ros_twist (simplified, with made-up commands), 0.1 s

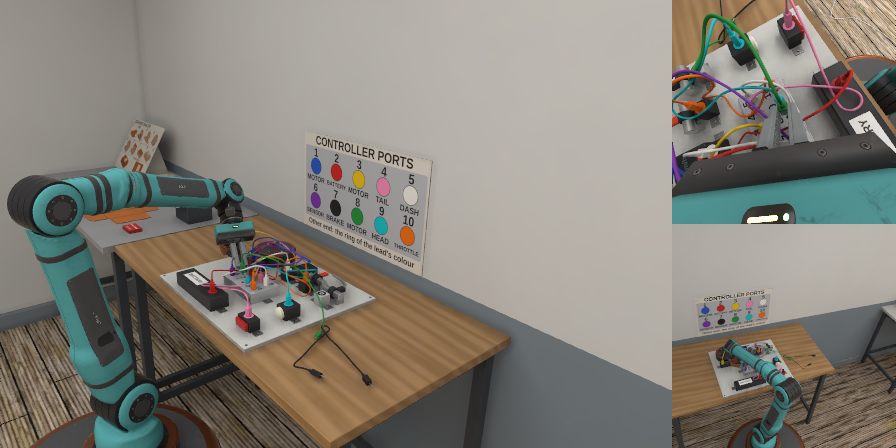R 412 -79 105, -28 -61 -74, -91 41 0, 12. Base. Camera -463 -1189 725, 72 61 -33, 66 -75 3

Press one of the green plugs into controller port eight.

twist: {linear: {x: -0.001, y: -0.006, z: -0.018}, angular: {x: 0.00, y: 0.00, z: 0.00}}
gripper: {position: 0.000}
cmd_vel: {linear: {x: 0.000, y: 0.000}, angular: {z: 0.00}}
